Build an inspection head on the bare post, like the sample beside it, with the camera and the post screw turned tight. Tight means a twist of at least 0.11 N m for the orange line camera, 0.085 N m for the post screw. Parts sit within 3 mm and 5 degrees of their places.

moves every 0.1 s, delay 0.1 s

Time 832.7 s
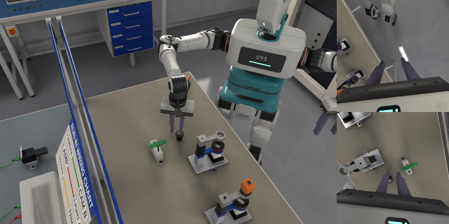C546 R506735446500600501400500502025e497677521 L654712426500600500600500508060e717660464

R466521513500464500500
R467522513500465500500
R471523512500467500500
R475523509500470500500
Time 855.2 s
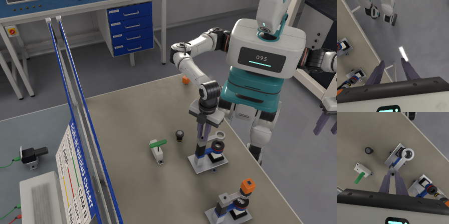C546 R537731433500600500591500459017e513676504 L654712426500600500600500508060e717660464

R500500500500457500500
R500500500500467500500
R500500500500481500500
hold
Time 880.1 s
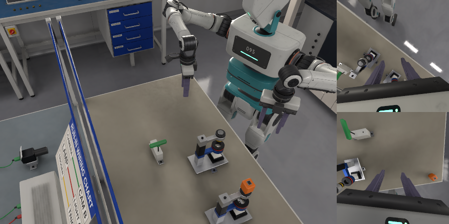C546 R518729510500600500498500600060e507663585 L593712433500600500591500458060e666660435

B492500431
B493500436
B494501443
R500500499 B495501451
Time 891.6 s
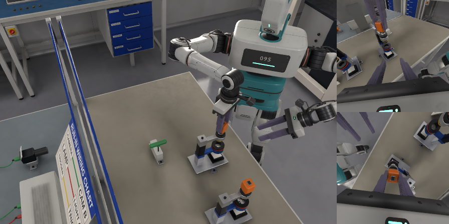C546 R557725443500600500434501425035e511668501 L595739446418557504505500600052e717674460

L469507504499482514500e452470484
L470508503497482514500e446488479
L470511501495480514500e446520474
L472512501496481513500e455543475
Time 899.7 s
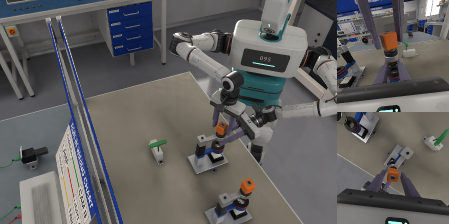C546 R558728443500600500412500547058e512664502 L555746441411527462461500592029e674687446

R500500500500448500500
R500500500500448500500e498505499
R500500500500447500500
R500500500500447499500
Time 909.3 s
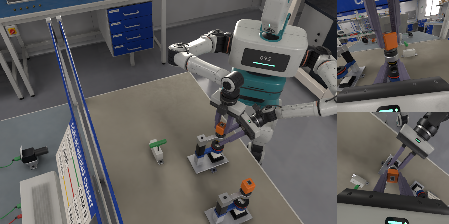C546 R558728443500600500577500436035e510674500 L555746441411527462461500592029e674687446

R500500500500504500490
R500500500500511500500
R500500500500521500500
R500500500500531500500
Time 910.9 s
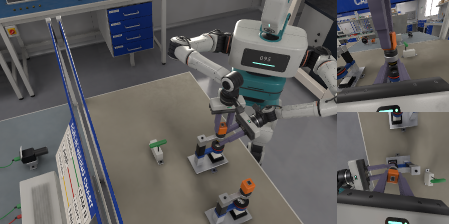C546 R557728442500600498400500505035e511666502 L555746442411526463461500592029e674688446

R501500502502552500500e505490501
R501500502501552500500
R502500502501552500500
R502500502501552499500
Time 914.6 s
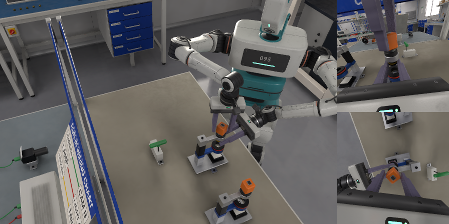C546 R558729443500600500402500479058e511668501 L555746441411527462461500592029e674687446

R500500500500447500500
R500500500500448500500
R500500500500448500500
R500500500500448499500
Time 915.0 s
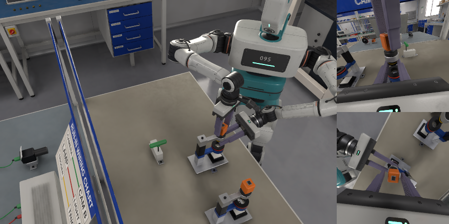C546 R558728443500600500448500415058e511671501 L555746441411527462461500592029e674687446

R500500500500448500500e500503499
R500500500500447500500
R501500500500447500500
R500500500500449500500
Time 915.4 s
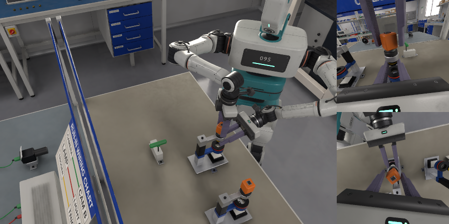C546 R558728443500600500526500403058e511673500 L555746441411527462461500592029e674688446

R500500500500457500500
R500500500500467500500
R500501500500481500500
hold
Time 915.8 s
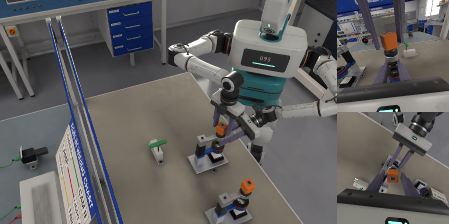C546 R558728443500600500575500434058e510675500 L555746441411527462461500592029e674688446

R500500500
R500499500500501500460
R500500500500500500460
R500500500500500500460
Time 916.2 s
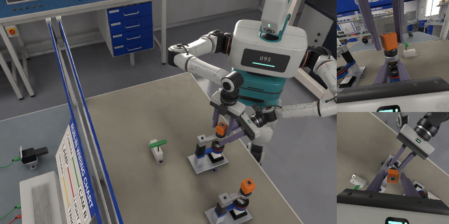C546 R558728443500600500576500435058e510675500 L555746441411527462461500592029e674688446

hold
R500500500500500500463
hold
R500500500500501500500
R500500500500508500500
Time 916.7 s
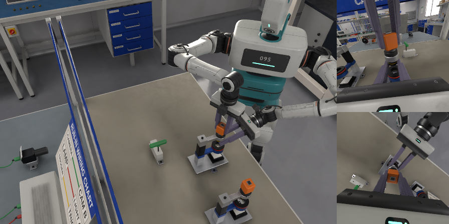C546 R558728443500600500576500436035e510675500 L555746441411527462461500592029e674688446

R500500500500516500500
R500500500500526500500e501494501
R500500500500536500500
R499500501500544500500
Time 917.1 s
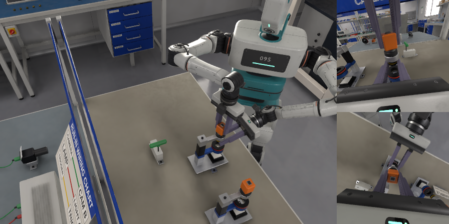C546 R558728442500600499553499415035e510673500 L555746441411527462461500592029e674688446

R499500501501550500500
R499500501501552500500
R500500501501552501500
R500500501501553501500e502491502
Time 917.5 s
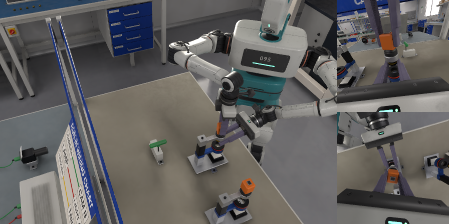C546 R558728442501600499480499402035e511672501 L555746441411527463461500592029e674688446

R500500501501553500500
R499500502501552500500
R500500502501552500500
R500500502502552500500
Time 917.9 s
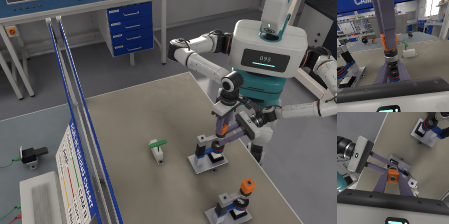C546 R558729442500600498415499447035e511669502 L555746442411527463461500592029e674687446

R500500502502552500500
R501500502501553500500e503490502
R501500502501553500500
R501500502502552499500
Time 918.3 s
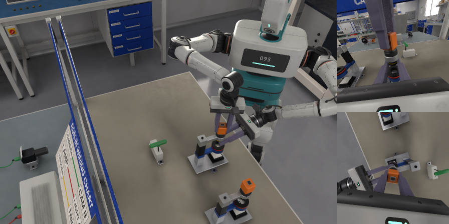C546 R557729442500600498403500525035e512665503 L555746442411527463461500592029e674688446

R501500502502552499500
R502500502501552499500
R502500502501552499500e505490501
R502500502501552499500
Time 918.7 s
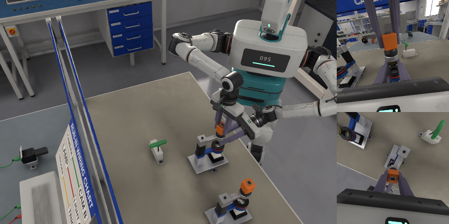C546 R557729442499600499451501587035e513662503 L555746441411527463461500592029e675687446

R502500501501553499500
R502500501501553499500
R502500501501551499500
R502500501501543499500
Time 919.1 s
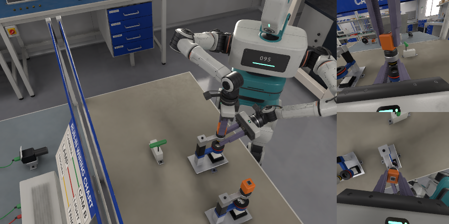C546 R557729443499600499529501596035e514658504 L555746441411527463461500592029e675688446

R502500500500533499500
R502500500500518499500
hold
hold
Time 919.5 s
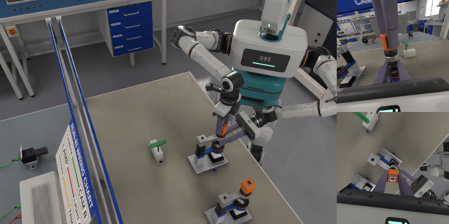C546 R557729443499600499565501576035e515656505 L555746441411527462461500592029e675688446

R501500500501500499523
hold
hold
hold
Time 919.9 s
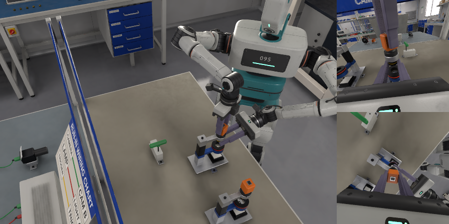C546 R557729442499600500565501576035e515656504 L555746441411527462461500592029e675687446

hold
R500500500
R500500500500498500500
R500500500500492500500
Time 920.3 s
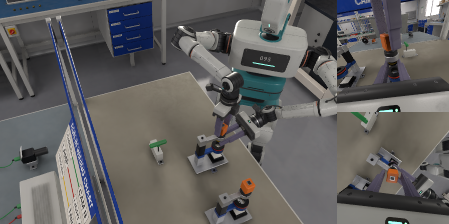C546 R558729443500600500564500576058e515657504 L555746441411527462461500592029e674688446

R500500500500484500500
R500500500500474500500
R500500500500464500500e497504500
R500500500500455500500
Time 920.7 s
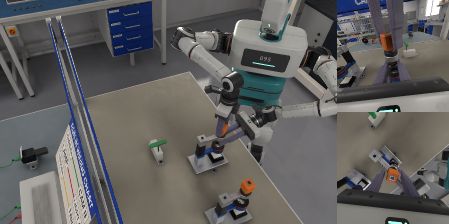C546 R558729443500600500538500593058e515658504 L555746441411527462461500592029e674687446

R500500500500449500500
R500501500500447500500
R499500500500447500500
R500500500500447499500
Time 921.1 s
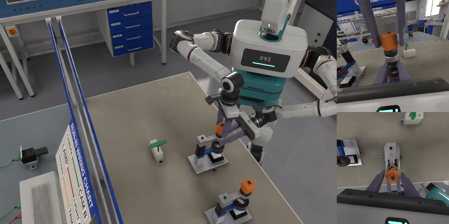C546 R558729443500600500462500592058e513663503 L555746441411527462461500592029e674687446

R500500500500447499500e497507499
R500501500500447500500
R500500500499447500500
R500500500500447500500
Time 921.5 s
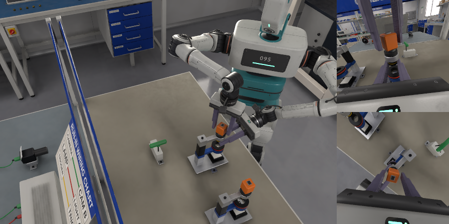C546 R558729443500600500407500536058e512666502 L555746441411527462461500592029e674687446

R500500500500447500500
R501500500500447500500e499504499
R500500500500448500500
R500500500500456500500
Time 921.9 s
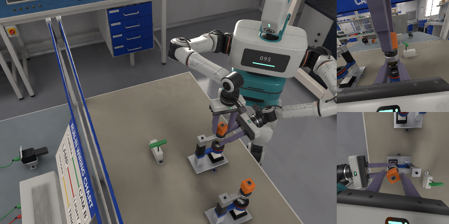C546 R558729443500600500410500457058e511669501 L555746441411527462461500592029e674687446

R500500500500466500500
R500500500500481500500
R500500500
hold
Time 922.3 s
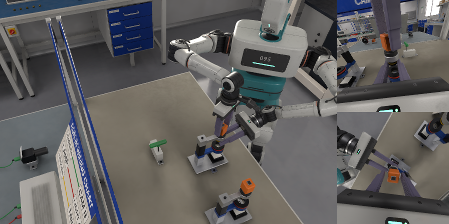C546 R558729443500600500436500423058e511670501 L555746441411527462461500592029e674687446

R500500500500500500460
R500500500500500500460
R500500500500500500460
hold
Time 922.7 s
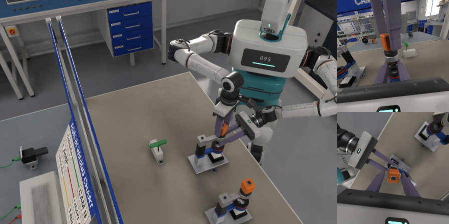C546 R558729443500600500436500423043e511670501 L555746441411527462461500592029e674687446

R500500500500501500460
R500500501500500500490
R500500501501501500490
R500500501501507499490
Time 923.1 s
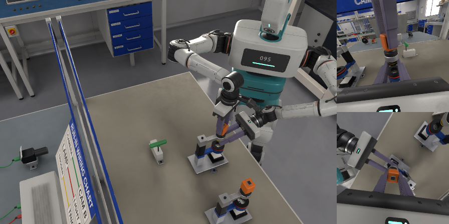C546 R558729442499600499435499424035e511670501 L555746441411527463461500592029e674687446

R501500501501514499500
R501500501501523500500
R501500501501532500500
R500500501500540500500
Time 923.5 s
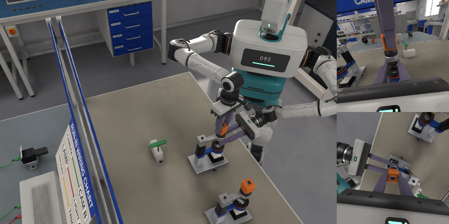C546 R558729442500600499413499450035e511669501 L555746441411527463461500592029e674687446

R500500501501545500500e502492502
R500500501501547499500
R500500501501548500500
R500500501501548500500
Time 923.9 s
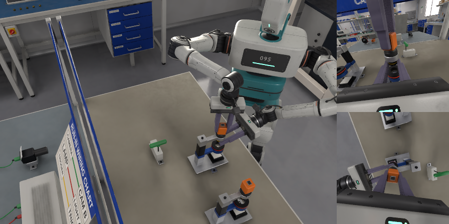C546 R558729442500600499402500519035e511666502 L555746441411527463461500592029e674687446

R501500501501547500500
R501500501501547500500
R500500501501546500500e504491502
R500500500501540499500
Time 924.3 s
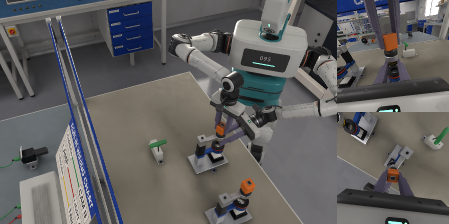C546 R558729442500600499438500578035e512663503 L555746441411527463462500592029e675688446

R500500501501531500500
R500500501501519500500
hold
hold
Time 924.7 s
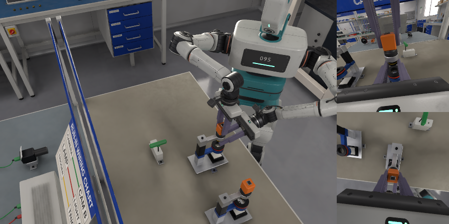C546 R558729442500600499463501593035e513662503 L555746441411527463462500593029e675687446

R500500501501501500523
hold
hold
hold
R500501499500500500500
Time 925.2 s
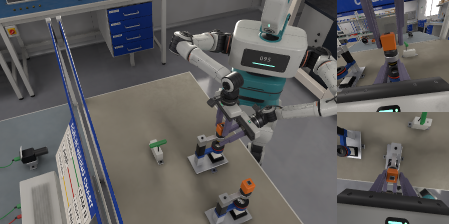C546 R558729443500600500463500593058e513662503 L555746441411527462461500592029e674687446

R500501499
R500500500
hold
hold
R500489500
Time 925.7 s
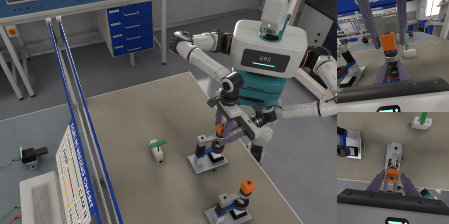C546 R558729443500600500463500593058e513662503 L555746441411527462461500592029e674688446

R499477500500498500500
R498469500500490500500
R494468500500481500482
R485478500500472500500
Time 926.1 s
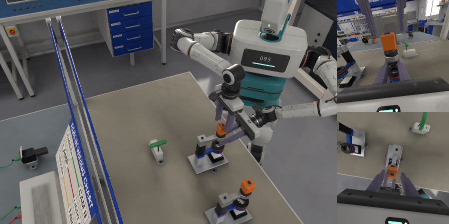C546 R556717443500600500449500586058e514658504 L555746441411527462461500592029e674688446

R476490499500467500500
R471501499500466500500
R471508500500465500500
R472511500500464500500
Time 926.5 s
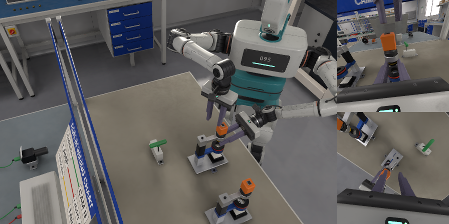C546 R545716443500600500413500550040e509662507 L555746441411527462461500592029e674688446

R473512500500465500500e488509507
R474514499500465500500
R474515499500465501500
R474515500500465500500
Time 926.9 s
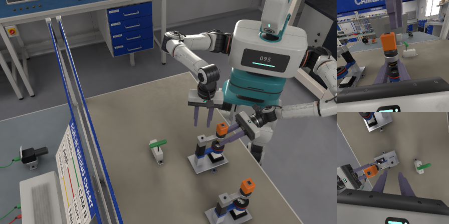C546 R533722442500600500400500498040e503667510 L555746441411527462461500592029e674688446

R474515500500465500500
R474515500500465500500
R475515499500465500500
R474515499499465500500
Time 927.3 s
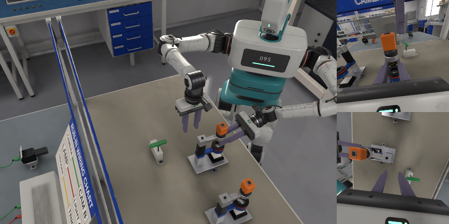C546 R521728442500600500415500447040e499673513 L555746441411527462461500592029e674688446

R474516500499464500500
R474515500500465500500
R474515499500465500500e495507505
R475515499500465500500e496505504
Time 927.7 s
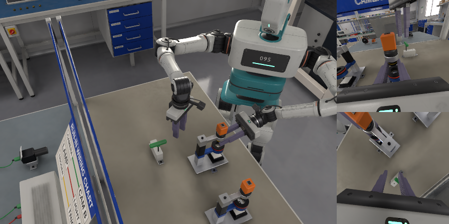C546 R510735442501600500455500411040e496677516 L555746441411527462461500592029e674687446

R474516500500465501500
R474516499499465501500
R475515499500465500500
R476513500500467500500
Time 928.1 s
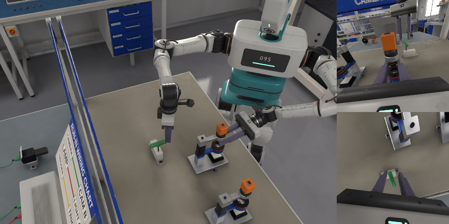C546 R498742442500600500507500400040e494681517 L555746441411527462461500592029e674688446

R478513500500470500500
R482511500500479500500
R487508500500489501500
R493504500
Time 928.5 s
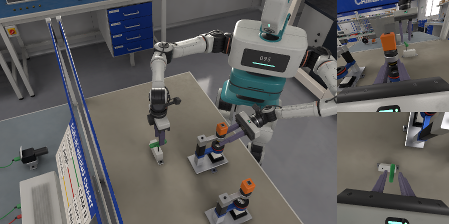C546 R490747442500600500539500408040e494684517 L555746441411527462461500592029e674688446

hold
hold
hold
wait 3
R499509500
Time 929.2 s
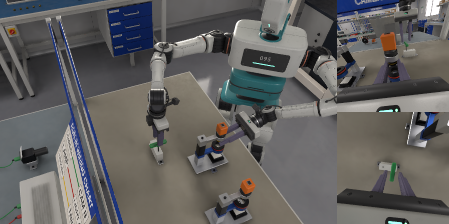C546 R490747442500600500539500408040e494684517 L555746441411527462461500592029e674687446

R499519500
R500527500
R500529499
R500526500
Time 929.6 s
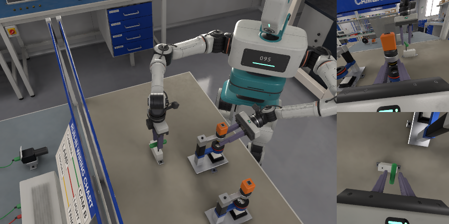C546 R490756442500600500539500408040e493688517 L555746441411527462461500592029e674687446

R500519500
R500509500
hold
R500500500
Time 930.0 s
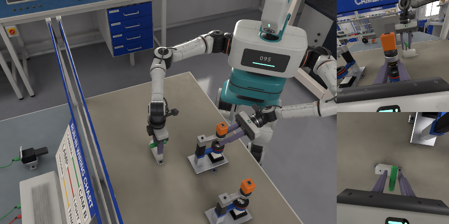C546 R490763442500600500539500408040e493690517 L555746441411527462461500592029e674687446

R500500500499500500460
hold
hold
hold
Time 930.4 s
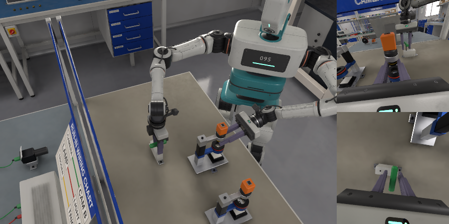C546 R490763442500600499539500408040e493690517 L555746441411527462461500592029e674687446

hold
hold
hold
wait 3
R500487500
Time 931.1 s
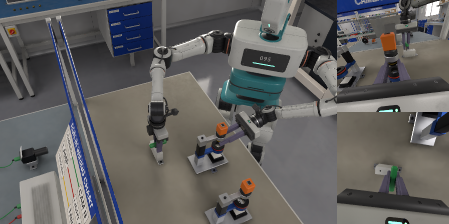C546 R490763442500600499539500408017e493690517 L555746441411527462461500592029e674687446

R500473500500499500500
R501459500500494500500
R503450499501488499500e505477497
R509447498501480499500
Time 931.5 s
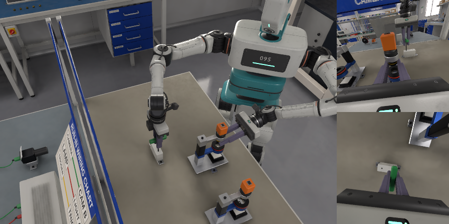C546 R490749442500600499545499411017e494683517 L555746441411527462461500592029e674688446

R517449497500473500500
R526454496500470501500
R534459494500469500500
R541465493501469500500
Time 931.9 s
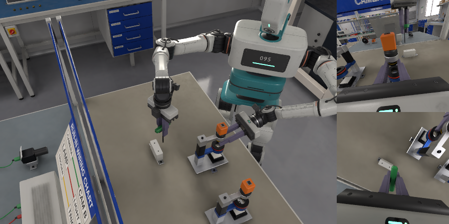C546 R499728440500600499577500436017e498675514 L555746441411527462461500592029e674687446

R545470492501469500500
R547474491500470500500
R548477491500470500500
R547481492500471500500
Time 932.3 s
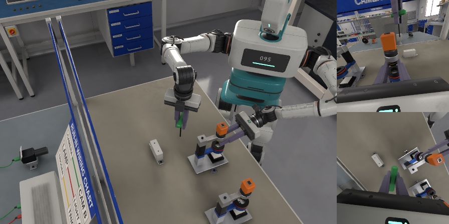C546 R519715437500600500598500479017e506669506 L555746441411527462461500592029e674687446

R544486492500474499500
R532497495500482499500
R519505497500490500500
R508506498
